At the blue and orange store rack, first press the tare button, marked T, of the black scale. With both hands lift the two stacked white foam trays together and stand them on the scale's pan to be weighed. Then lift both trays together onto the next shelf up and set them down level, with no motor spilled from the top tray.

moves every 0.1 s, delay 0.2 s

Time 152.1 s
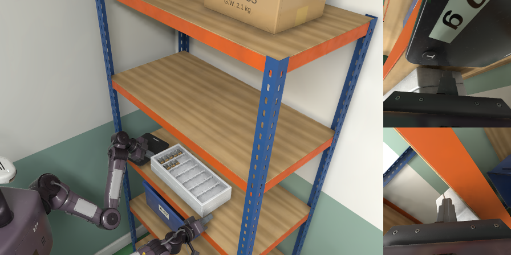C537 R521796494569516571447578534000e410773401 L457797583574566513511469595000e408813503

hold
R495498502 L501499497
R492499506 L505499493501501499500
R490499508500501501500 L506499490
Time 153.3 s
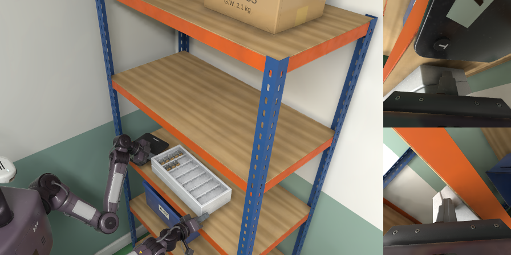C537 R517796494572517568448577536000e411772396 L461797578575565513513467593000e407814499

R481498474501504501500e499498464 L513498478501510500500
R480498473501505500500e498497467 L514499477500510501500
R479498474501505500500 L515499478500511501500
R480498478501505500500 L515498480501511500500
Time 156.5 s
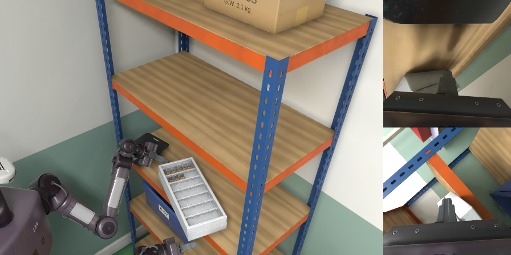C537 R505794457587526542456580541000e408766359 L471791571579557520528435571000e407814493

R494495494494501504500 L496487506518495495500
R494494496494500504500 L495486507518495495500
R494494498494498504500 L494486507517495495500
R494493499495497504500 L495487505517496496500e460520526
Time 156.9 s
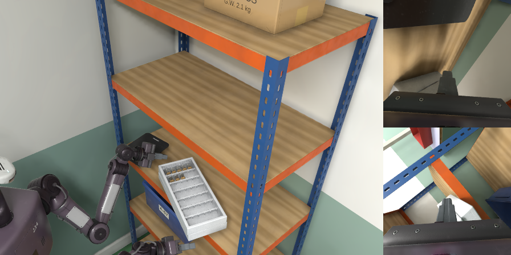C537 R503792455586535538452581535000e408763358 L470786574581543540519417552000e396823494

R494494499495495504500 L495490502518496496500e452518532
R494494499495494503500 L495493499518495496500e446514537
R494494499496494503500 L494494495516495496500e449506539
R495494499497493503500e499490499 L494494493516495497500e458499537
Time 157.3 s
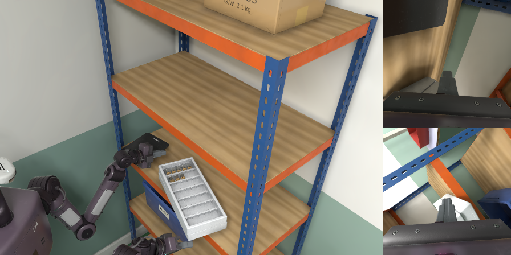C537 R500790455581543540445580525000e408759359 L468781576580525555510405529000e378832505

R496495499497492502500 L494494491515494498500
R496496499498491502540 L493494489513494499500
R495497499499490501540 L489496485511493500500
R495497500500489500540 L484498480511492501500
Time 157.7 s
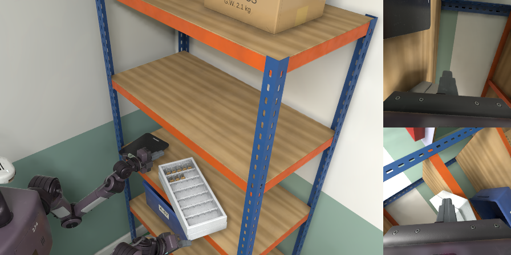C537 R499788455574548547440579514000e407755358 L466779573575508565505400506000e360832521

R495497500500488498540 L477500476511492504500
R495498500500487496540 L474502473510493506540
R495498500500486494540 L479505467508496507540e503508475
R495499500501486493540 L488507461506499508540e504511459
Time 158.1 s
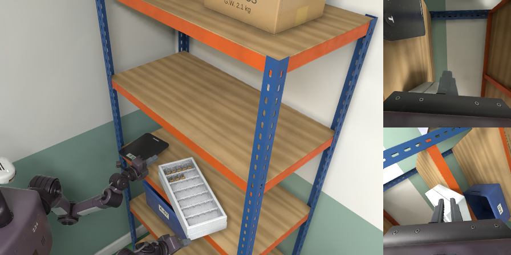C537 R497787455566548559440580503020e406756355 L458779564568498573509401489000e357831524

R496500501502488492540 L501507454503503506540e506509458
R497501501503490492540 L512508449500507502540e507505469
R497502503503491491539 L517509449497510500540
R496503504503491489500 L520509449494512500540
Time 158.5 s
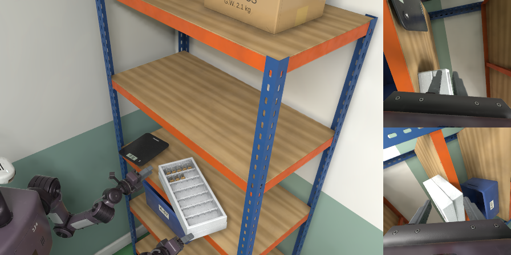C537 R496787456558540571450586493078e404758351 L456782545569499572518403482030e357835510

R496502504503492488500 L520509449492512500540
R497503504504494488500 L521509449492512499540
R497503505504496487500 L523508450492512497529
R498503506504497486500 L524507452493511496500
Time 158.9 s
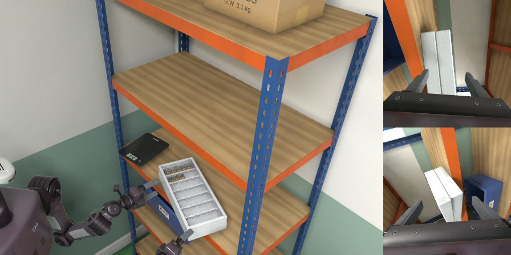C537 R495788457553527580466594491110e403764349 L465787522581506559516402488088e360836500

R498503509504498486500 L526506453494511495500
R498504510504499487500 L528506456495511494500
R499504510504499488500 L525504462496510494500
R500504509503500490500 L520503470497508495500
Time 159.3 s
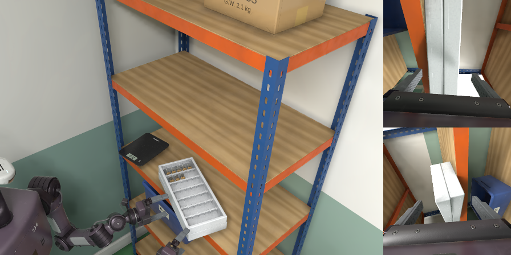C537 R494790461554511584486599496110e403771349 L476790500590505544508400496110e363836494

R499502507502501493500 L513502479498506496500
R499500503501501496500 L507501488499504497500
R498500501 L502499494
hold
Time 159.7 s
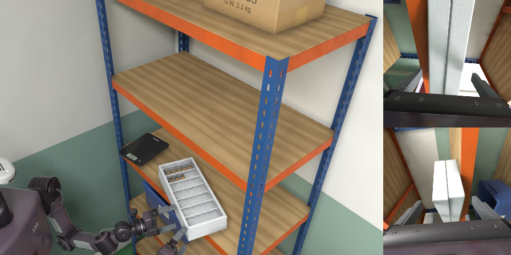C537 R495792464555500584499600500110e403777353 L485792488594500534500400500110e366835494

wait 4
R499499501 L499500501
hold
L499499501
R499499500
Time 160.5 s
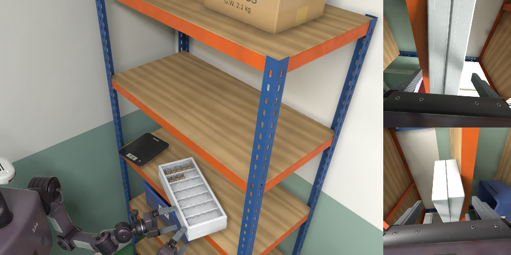C537 R494792464555500584500600500110e403777353 L485792488594500533500400500110e366835494

L499499500
R500499501 L501499500
R504499508e506498511 L508499503
R509499516e509497519 L516500506
R513500520 L520500508
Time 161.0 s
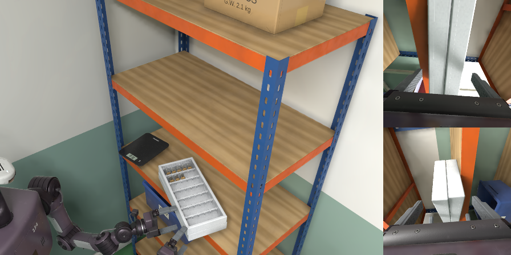C537 R495792465555500584500600500110e403777353 L486792488594500533500400500110e366835494

R512500520 L520500508
R508499515 L515499506
R505499509 L509498503
hold
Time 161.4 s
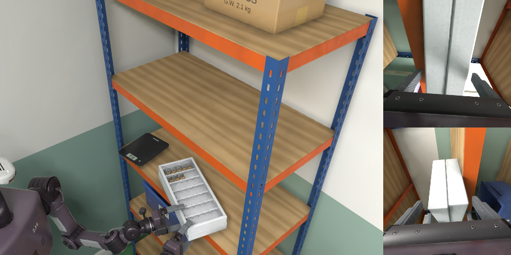C537 R500792473555500584500600500110e407777363 L494792491594500533500400500110e372834495

R499499500 L499499499
R499499499500500500493 L499499499500500500493
hold
hold
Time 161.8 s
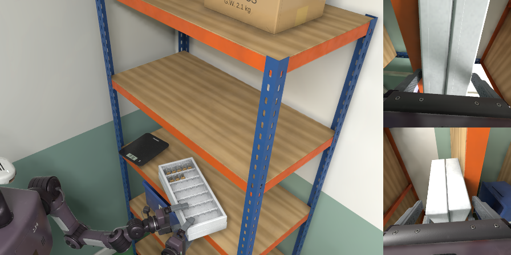C537 R502792475555500584500600500110e408777366 L497792492594500533500400500110e374834495

hold
hold
R498499500500500500493 L498499500500500500493
hold
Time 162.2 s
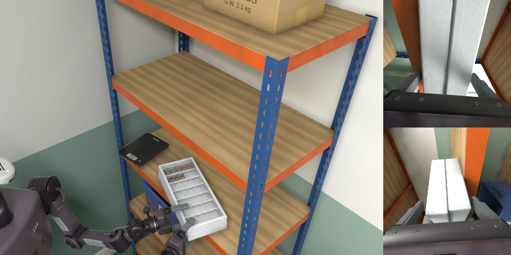C537 R502792475555500584500600500103e408777366 L497792492594500533500400500103e374834495

R499499499500500500493 L499499500500500500493
hold
R499498499500500499493 L499499499500500500493
hold
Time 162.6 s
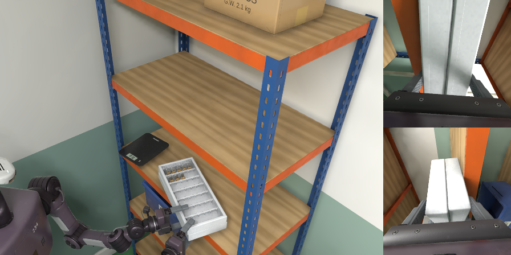C537 R502792475555500584500600500089e408777366 L497792492594500533500400500089e374834495

R498499499500500500493 L498498499500500500493
hold
R498499500501500500493 L499499499500500500493
R499499500
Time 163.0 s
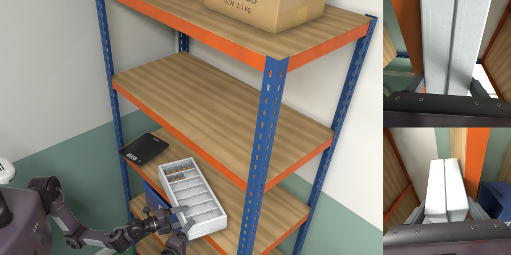C537 R502792475555500584500600500083e408777366 L497792492594500533500400500082e374834495

hold
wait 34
L499498499
R498496500 L499496499
R498493500 L498493499
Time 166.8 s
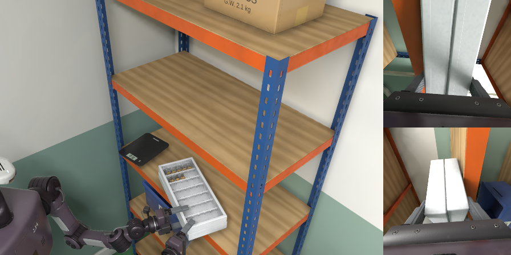C537 R502792475555500584500600500082e408777366 L497792492594500533500400500082e374834495

R498489500 L498488499
R499485499 L499485499
R499483499 L499483499
R498483500 L499483499
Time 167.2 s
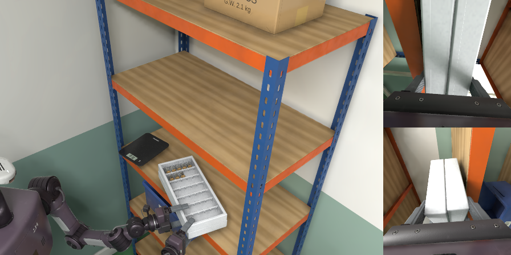C537 R502789475555501584500600500082e408776365 L497789492594500533500400500082e375833495

R498485500 L498485499
R498489500 L498489500
L499493499
R499497500
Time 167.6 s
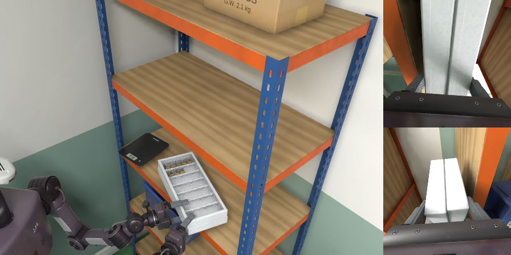C537 R502783475555501584500600499082e409773364 L497783492594500533500400500082e379832493

R499499500
hold
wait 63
R498499504 L498498503
R497499509 L497498509
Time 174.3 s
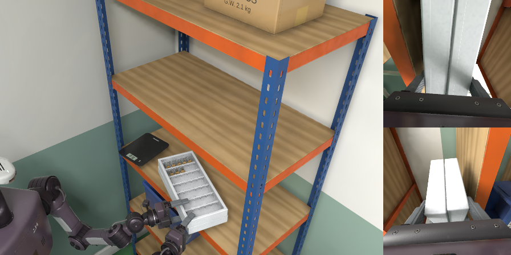C537 R502782475555500584500600500082e409772364 L497782492594500533500400500082e379832492

R495499518 L495498518
R493498526 L493498526
R489498535 L490498535
R487498542e505500531 L487498541
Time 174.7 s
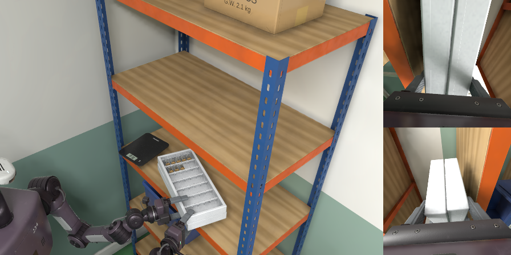C537 R501782481555500584500600500082e410773367 L496782498594500533500400500082e378832496

R484498545501499500500 L484498545
R481498545 L481498545500498499500
R479499543501498500500 L478498543501497499500
R477499542501498500500 L476498542501497499500
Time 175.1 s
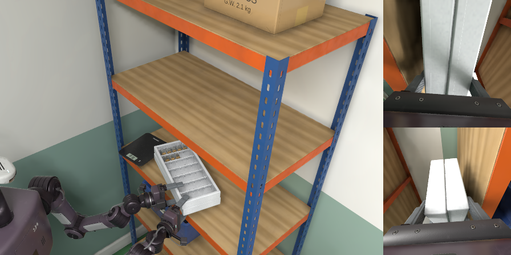C537 R495782500554500584500600499082e412773379 L490782517595501533500400501082e370834508

R474500540501498500500 L474499541501496500500
R472500539500497500500 L471500539501496500500
R470501535500497500500 L470501535500496499500e470498505
R471502529501497500500 L470501529501496499500
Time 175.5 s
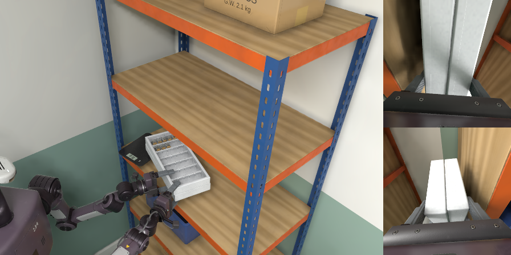C537 R485782519551500586500600500082e411774392 L480782536593500536500400500082e357833518

R476503520 L476503521501496500500
R484506511501499500500 L485505512
R491508505500499500500 L492507506
R495508501e499502505 L497508502
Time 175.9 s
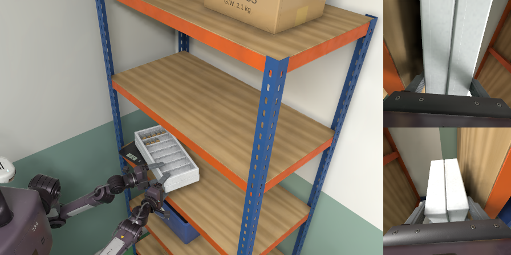C537 R475784531548500588500600500082e410776400 L468784547592500539500400500082e343832520

R497506499e499501503 L499506500
R497503499501500500512e499502503 L499503500
R497501499
hold
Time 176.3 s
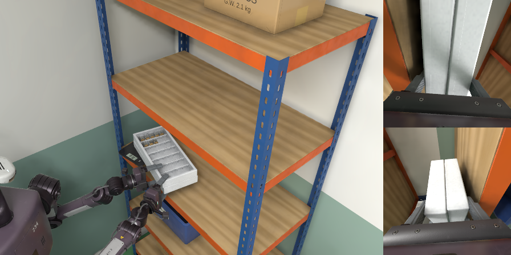C537 R474787532548500588500600499082e409777402 L467788548592501540500400501082e338831519

hold
L499499501
L495499507
L491499514501499499500
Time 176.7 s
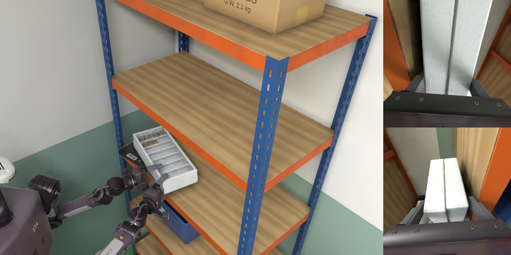C537 R473788532547500588500600500094e409777402 L467788548591501540500400501082e338832519

L488499520
L486498523
L485498526
L485498527
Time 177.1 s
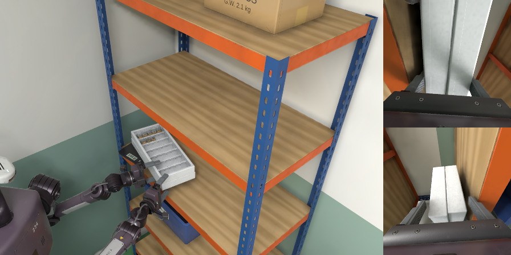C537 R473788532547500588500600500094e409777402 L464788556591500541500400500082e335830520

L486499526501498500500
L486499524
L488498520
L490498516501499500510
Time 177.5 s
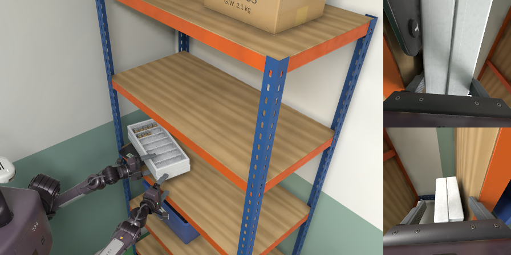C537 R473788532547500588500600500094e409777402 L458788567591500542500400500082e329827524

L494498509
hold
hold
hold
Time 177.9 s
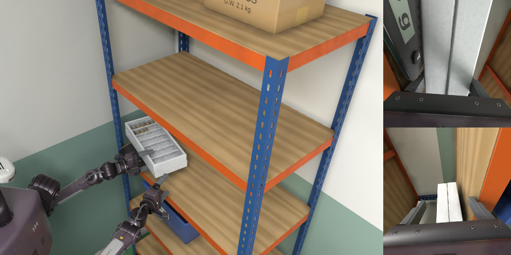C537 R473788532547500588500600500094e409777402 L455788573590500543500400500086e326825526

hold
L498499499
L495499495
L491499490
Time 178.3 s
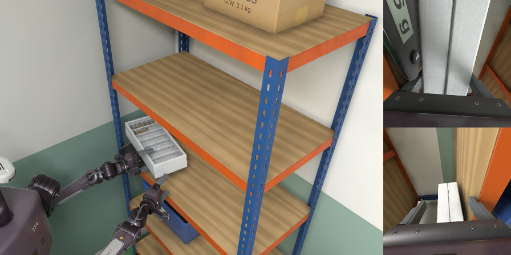C537 R473788532547500588500600500094e409777402 L455788573590500543500400500092e326825526

L487499485
L485499481
L486499482
L488499486
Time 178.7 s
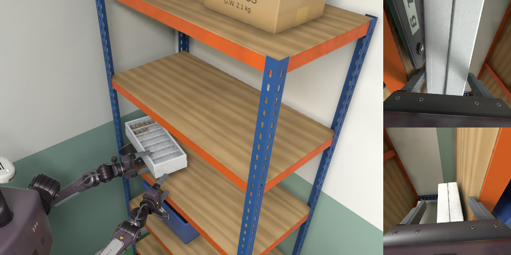C537 R473788532547500588500600500094e409777402 L451788569590500543500400500092e323825522

L493499492
hold
L499499499
hold
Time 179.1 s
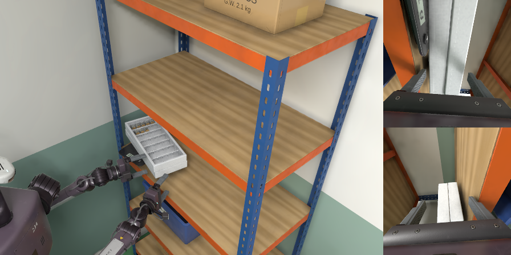C537 R473788532547500588500600500094e409777402 L447788564590500543500400500092e318824517

hold
hold
L499499498
R499498498
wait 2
